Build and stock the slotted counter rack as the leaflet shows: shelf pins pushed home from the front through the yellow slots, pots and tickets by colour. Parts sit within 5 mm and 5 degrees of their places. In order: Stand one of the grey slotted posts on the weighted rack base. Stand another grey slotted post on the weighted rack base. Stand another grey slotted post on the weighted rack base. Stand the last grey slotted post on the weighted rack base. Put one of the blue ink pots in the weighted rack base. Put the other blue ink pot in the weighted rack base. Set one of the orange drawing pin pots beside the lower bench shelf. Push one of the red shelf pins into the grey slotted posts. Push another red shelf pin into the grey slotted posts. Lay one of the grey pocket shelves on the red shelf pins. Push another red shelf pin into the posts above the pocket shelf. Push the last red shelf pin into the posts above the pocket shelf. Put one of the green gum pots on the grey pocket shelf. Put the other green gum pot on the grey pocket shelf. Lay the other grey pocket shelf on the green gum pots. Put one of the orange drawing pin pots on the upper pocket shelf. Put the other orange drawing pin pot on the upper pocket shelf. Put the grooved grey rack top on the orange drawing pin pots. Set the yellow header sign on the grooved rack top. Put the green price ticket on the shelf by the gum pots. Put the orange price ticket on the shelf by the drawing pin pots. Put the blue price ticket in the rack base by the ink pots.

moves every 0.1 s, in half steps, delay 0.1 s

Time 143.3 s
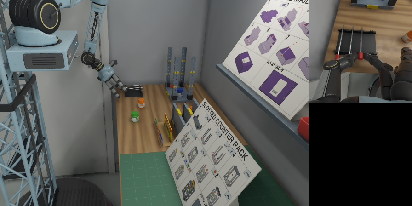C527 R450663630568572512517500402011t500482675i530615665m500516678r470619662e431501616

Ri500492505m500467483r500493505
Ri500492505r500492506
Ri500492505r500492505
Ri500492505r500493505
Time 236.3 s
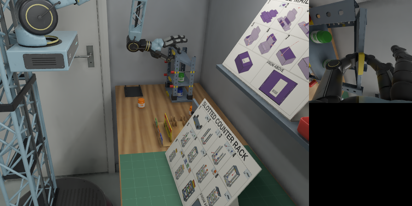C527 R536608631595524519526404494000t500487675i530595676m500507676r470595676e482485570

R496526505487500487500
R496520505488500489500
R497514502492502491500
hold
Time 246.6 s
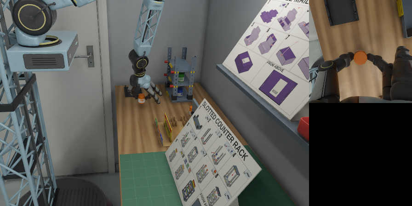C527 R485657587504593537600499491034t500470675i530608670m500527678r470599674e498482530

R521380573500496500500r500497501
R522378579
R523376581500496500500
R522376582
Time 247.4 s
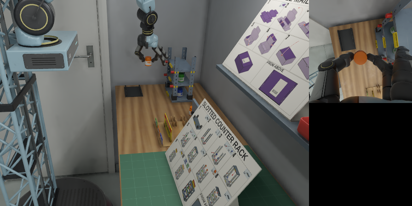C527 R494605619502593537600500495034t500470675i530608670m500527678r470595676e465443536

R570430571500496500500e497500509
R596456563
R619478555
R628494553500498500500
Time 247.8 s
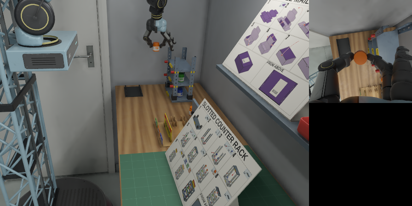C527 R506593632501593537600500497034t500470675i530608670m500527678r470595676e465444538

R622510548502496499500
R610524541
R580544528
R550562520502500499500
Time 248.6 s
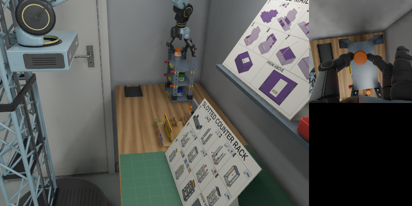C527 R538607645500593537600501499034t500470675i530608670m500527678r470595676e484469547

R499512498
hold
hold
hold
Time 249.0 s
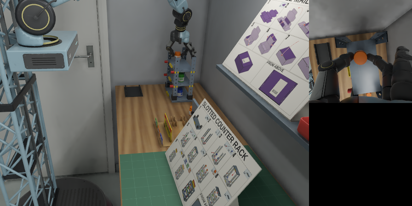C527 R538611645500593538600500499034t500470675i530608670m500527678r470595676e485471548

hold
R501504502
R502508503499500498500
R503512505497500499500
R503514505
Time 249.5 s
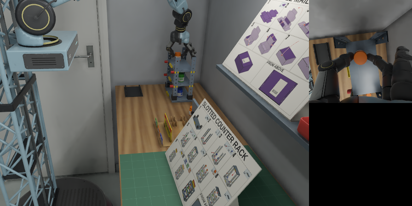C527 R538612645501593537600500499034t500470675i530608670m500527678r470595676e485472549

R502512503
R500510500
hold
hold
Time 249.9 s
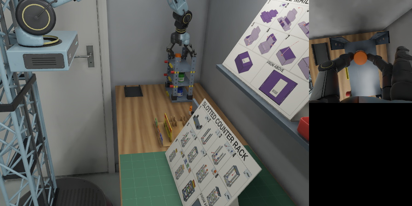C527 R539614646501593537600500499034t500470675i530608670m500527678r470595676e486473550

R500502500
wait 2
Rt500509497m500486496
R500500500t500503499m500496499
Rt500499500m500501500
hold
Rt500499500
Rt500499500m500500499
Rt500496500m500503500
Rt500492500i500506496m500508500r500511495
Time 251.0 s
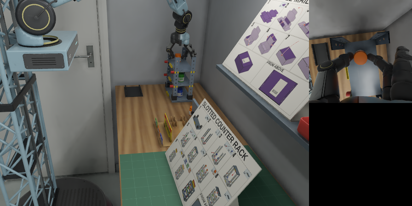C527 R539614646501593536600500499038t500468675i530608670m500529678r470595676e486473550

Rt500492500i500511492m500508500r500520489
Rt500495500m500505500r500520488
R500496500i500506496r500515489
R500488500i500505496r500511492
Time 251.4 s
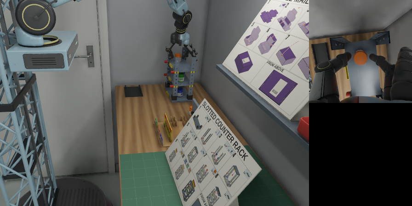C527 R539614646501593536600500499054t500461676i530617664m500537678r470615665e486473550

R499474498i500506494r500507494
R499448498i500506494r500505496
R498424494i500504496
R494414477498500501500i500503497
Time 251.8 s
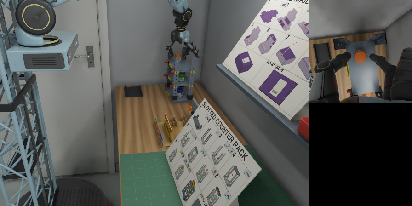C527 R539609646501593537600500499054t500460676i530620661m500537678r470624658e484470549

R489418455495502503500i500503497
R483440422493506504500
R476464393490508507500i500506494e474442440
R473486371488508508500i500507494e477448438
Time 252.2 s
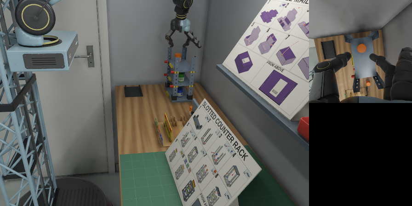C527 R536593634500594534600501496054t500460676i530618663m500537678r470625657e476454539

R473498364486506507500e476454444
R481516368482502505500i500504497
R492534382481500503500i500503497
R512560400477496501500
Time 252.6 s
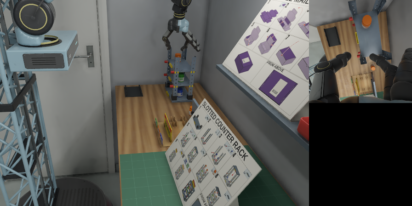C527 R531592611499597526600503493054t500460676i530623658m500537678r470625657e472448531

R528580416476494500500
R542602430476490500500
R553614435474490498500
R558622432472488497500
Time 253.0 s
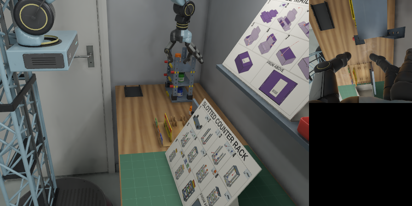C527 R537610591497600509600503497054t500460676i530625657m500537678r470625657e480458536

R557622435471486496500
R556622436469486494500
R554620437471484493500
R550612442471482493500
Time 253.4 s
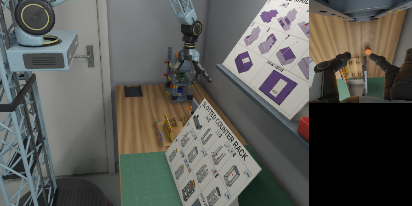C527 R549635577499599489600501506054t500460676i530625657m500537678r470625657e490477548

R545598448474484494500
R533572463481488493500
R520546477488492496500
R511522488
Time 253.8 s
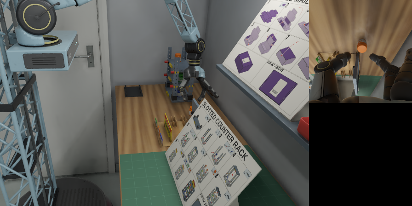C527 R557653567503597475599501515054t500460676i530625657m500537678r470625657e493492556

R502508496496498498500
hold
hold
R502500499
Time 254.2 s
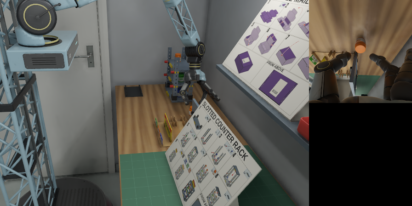C527 R558654566505596473599500517054t500460676i530625657m500537678r470625657e493493557

hold
R500504500
R498510501
R498522504t500503500m500497500
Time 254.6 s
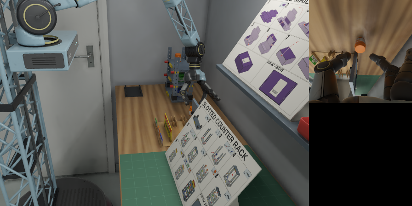C527 R558655566505596472599500517054t500460676i530625657m500537678r470625657e493494558

R498532504t500502500i500499501e510526500
R498540504t500506499i500495504m500491498r500497502
R500542500t500502500i500500501m500499500r500500499
R498536501t500503500i500501500m500496500r500499500
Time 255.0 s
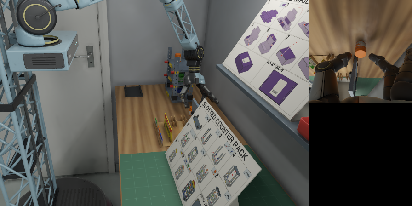C527 R558661567504596472599500516045t500464675i530622659m500532677r470623659e495500558

R498526501t500500501i500503498m500503502r500502498
R501514502m500502501
hold
hold
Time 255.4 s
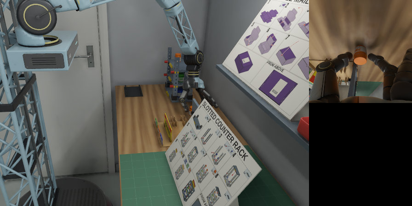C527 R558666567505596472599500516046t500464676i530625657m500533678r470624657e496503559

Rt500502500m500498500
Rt500505500m500495500
Rt500505500m500495500
Rt500505500m500495500
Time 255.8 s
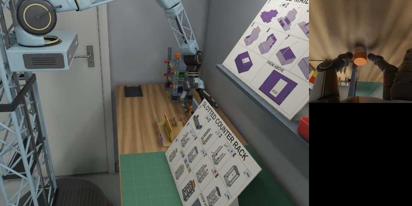C527 R558666567505596472599500517039t500467676i530625657m500530678r470624657e496503559

Rt500505500m500495500
Rt500503499m500495499
Rt500507498i500497503m500488496r500497503
Rt500512496i500493506m500480493r500494505
Rt500513496i500492507m500479493r500492506
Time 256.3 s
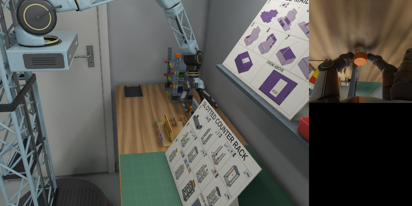C527 R558666567505596472599500517035t500470676i530622660m500528678r470622659e496503559

Rt500514496i500492506m500479493r500492506
Ri500492506r500492506
Ri500492506r500492505
Ri500492505r500492505
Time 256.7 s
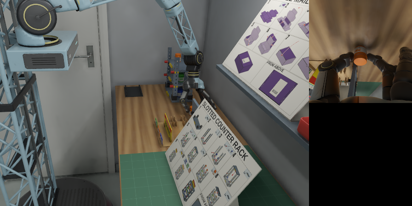C527 R558666567505596472599500517034t500470676i530612667m500527678r470611667e496503559

R500498500i500494504r500492505
R500488500r500493504
R500474500i500496502r500493504
R498448501i500497502r500493504
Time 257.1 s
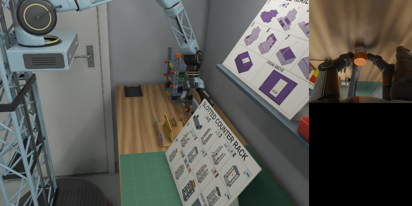C527 R558664567505596472599500517034t500470676i530605672m500527678r470602672e495501559

R496420505500498500500i500497502r500494503
R497390509500496500500i500497501r500494503
R496368515500494500500i500499500
R494352516500494500500i500499500
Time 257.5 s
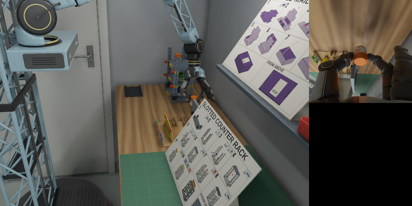C527 R557644569506596473598499519034t500470676i530601674m500527678r470595676e490485557

R493344519501494502500i500497501
R492344517499494503500e452402465
R495350518499494503500i500496502e453412467
R492364524498494501500i500496502e453426477
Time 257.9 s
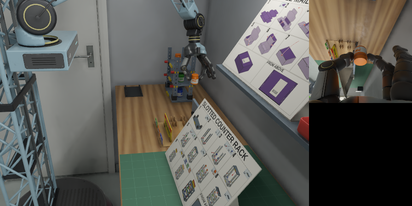C527 R556613573508596474597499524034t500470676i530598675m500527678r470595676e479464550

R488378539498494501500
R482408566498494501500
R475438592499494503500
R468470621499494503500
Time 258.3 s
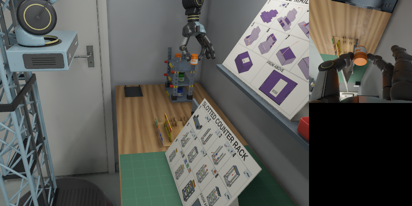C527 R552593585508596474596499528034t500470676i530595676m500527678r470595676e471455551

R464492636498494501500
R462512640498494501500
R465524627500494500500
R474544593
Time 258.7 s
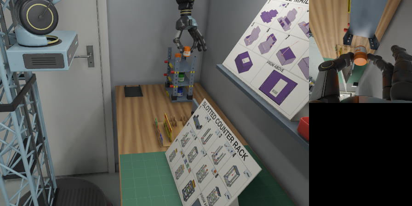C527 R546593609508596474595500532034t500470676i530595676m500527678r470595676e468459561

R483562557
R494570526502498499500
R498564508
R500546500
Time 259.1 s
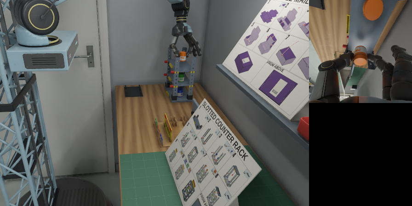C527 R543607620509596474594500533034t500470676i530595676m500528678r470594676e470471572

R501528497
hold
R499502498500500500500
hold
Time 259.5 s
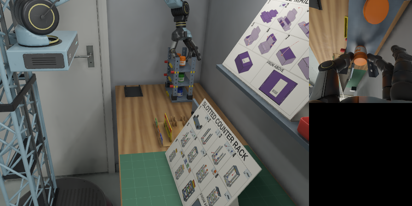C527 R543611620509596474594500534034t500470676i530595676m500528678r470594676e471473573

hold
R503504501499500498500
R503508501497500499500
R501514502496500501500
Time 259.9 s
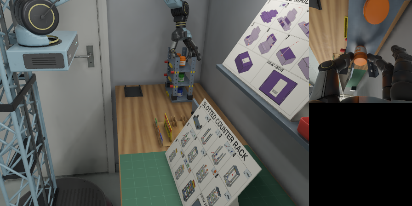C527 R543611620510596474594500534034t500470676i530595676m500527678r470594676e471473573

R501518502494500499500
R500516500
R498510501
hold
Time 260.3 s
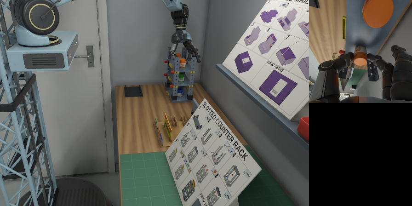C527 R543614620510595471594500533034t500470676i530595676m500527678r470594676e471476576

hold
R500502500
hold
Rt500510497m500484495
Rt500504499m500494499
R500500500t500499500m500501500
hold
Rt500499500
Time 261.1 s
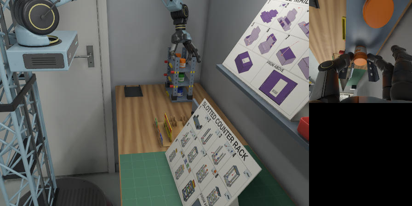C527 R543615620510595471594500534038t500468676i530595676m500530678r470594676e471476576

Rt500499500m500501500
Rt500497500m500502500
Rt500493500i500510495m500507500r500510495
Rt500492500i500517491m500507500r500517491
Rt500495500i500517490r500517490
Ri500515490r500516489
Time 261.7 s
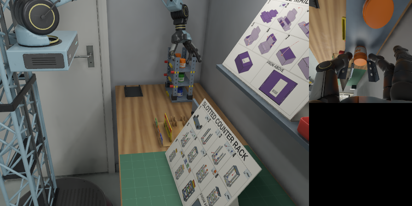C527 R543615620510595471594500534051t500462676i530608670m500536678r470607670e471477576

R499498498i500511491r500513491
R499488498i500510492r500509493
R499474498i500505496r500506495
R500452500e496474483
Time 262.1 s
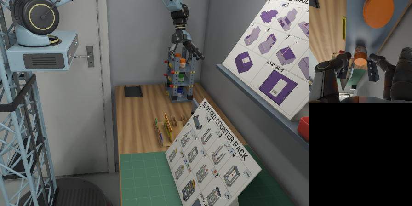C527 R543613620510595471594500534053t500461676i530620661m500537678r470621660e471475575

R501432497500502500500t500502500i500503497m500498500
R503420483502512499500t500505500i500502498m500495500
R505418465503526498500t500509500m500491500
R512436439506548494500t500511500m500489500
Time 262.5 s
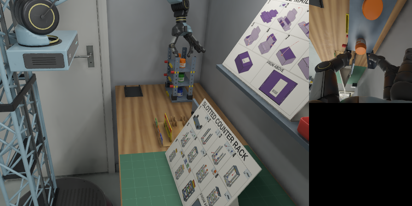C527 R543600618510595471596499529048t500464676i530624657m500534678r470621660e468466570

R516458417507566493500t500504499m500495499r500503497
R519482403508578490500t500511497i500495504m500484495r500500499
R521492399508584490500t500502500i500501500m500498500r500504497
R519500393508588490500t500504499i500500501m500495499r500504496
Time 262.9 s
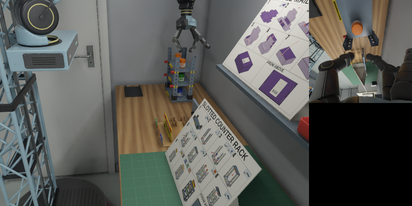C527 R546592604504596473599493489029t500472675i530623658m500524677r470620661e467460564

R520500390507590488500t500510498i500495504m500487496r500502499
R520502390507590488500t500499501i500501499m500500501r500504496
R519506396505590489500i500503497m500507503
R519516403502586492500i500508493r500504496
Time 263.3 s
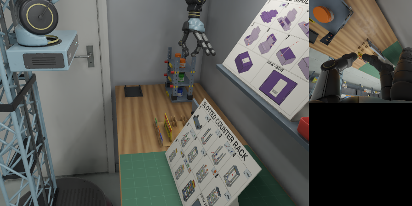C527 R550592582496598479572488432012t500479674i530618663m500514675r470620661e468456557

R519530410500584493500i500505496
R517546411498586494500i500503497
R516558409497590495500
R515564412497588495500e542538484
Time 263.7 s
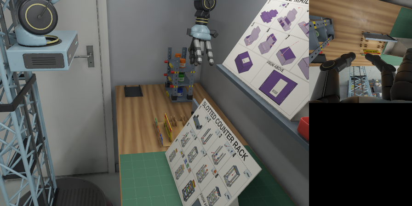C527 R554599561488598485510486402027t500474676i530624657m500524678r470624657e475460552

R518566416497586495500
R517566414494588494500
R516568409492592496500
R516570409491594494500
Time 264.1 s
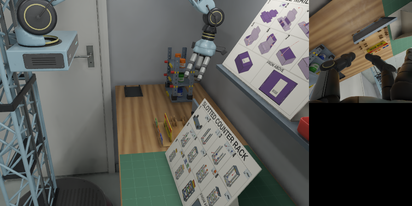C527 R557613543483598490449483416028t500473676i530625657m500524678r470624657e484469549

R516568409489592495500
R515560419491582497500
R511552434492568496500
R509538453495548496500
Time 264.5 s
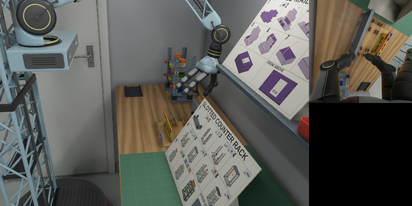C527 R560625528481598495412480458028t500473676i530625657m500524678r470624657e490478548

R505524468496532498500
R503510483499516498500
hold
hold
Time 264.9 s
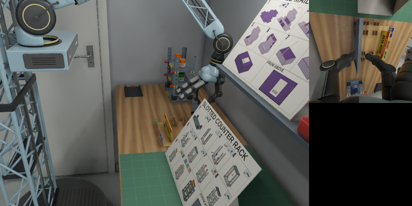C527 R561631520481598497403481483028t500473676i530625657m500524678r470624657e494483546

hold
R498506501499500498500
R497514499
R497528499499500496500
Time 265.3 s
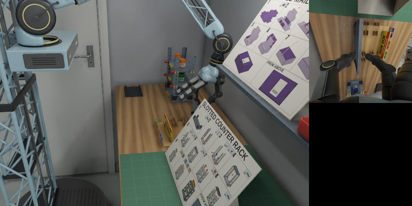C527 R561632520482598497403482483028t500473676i530625657m500524678r470624657e494483546

R499540498501500494500
R497550499501500494500
R497554499t500501500m500498500
R496554501t500505500m500495500
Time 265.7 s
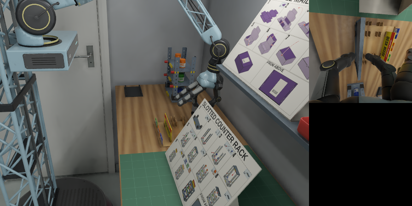C527 R561639520485599497403484483028t500473676i530625657m500524678r470624657e495486546

R494548499m500495500
R496534498t500505500m500495500
R494524499t500501500m500499500
R496514501t500505498i500498502m500492497r500498502
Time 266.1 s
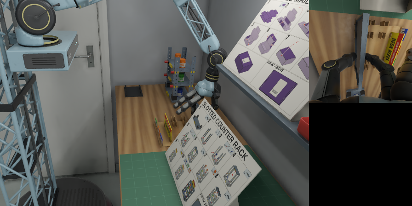C527 R560649520485599497403485483017t500478676i530625657m500518678r470624657e498493546

R496510501t500501500i500500501m500499500r500501500
Rt500501500m500497499r500500501
R499502498t500505498i500497503m500492497r500495504
Rt500500501i500500499m500500501r500499500
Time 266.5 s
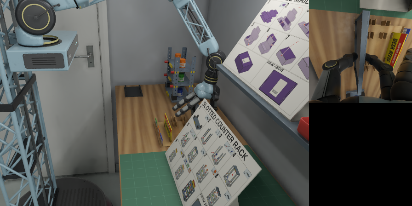C527 R559651520485599497403485483012t500480675i530624658m500515677r470625657e498494546

R500500500t500502501i500501499m500499502r500502498
Rt500502501m500500502
Rt500504500m500496500
Rt500504500m500495500
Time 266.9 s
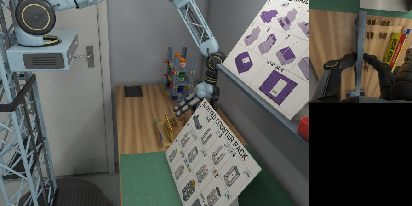C527 R559651520485599497403485483006t500483676i530625657m500512678r470621661e499494546

Rt500504500m500495500
Rt500504500
Rt500504498i500499501m500492496
Rt500512494i500495504m500480489r500499500
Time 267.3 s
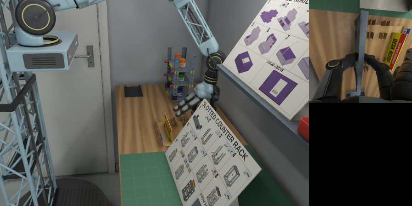C527 R559651520485599497403485483000t500486676i530625657m500509679r470621660e498494546

Rt500520490i500493506m500468481r500496504
Rt500521489i500493506m500468480r500493505
Rt500521489i500492506m500468480r500493505
Ri500492506m500468481r500492506
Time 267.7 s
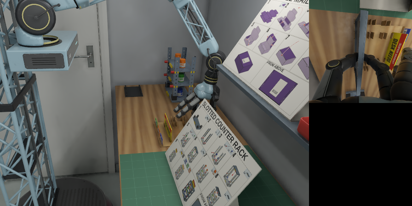C527 R559651520485599497403485483000t500487675i530616664m500507677r470613666e499494546

Ri500492506r500492505
Ri500492505r500494504
hold
Ri500497502r500496502
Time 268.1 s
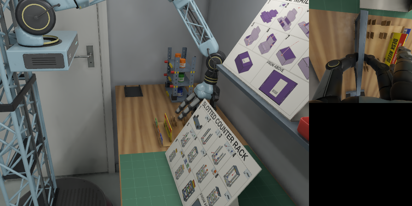C527 R559651520485599497403485483000t500487675i530607671m500507677r470606671e499494546

Ri500495502r500497502
R499496498
Ri500497502r500498501
Ri500495502r500499500
hold
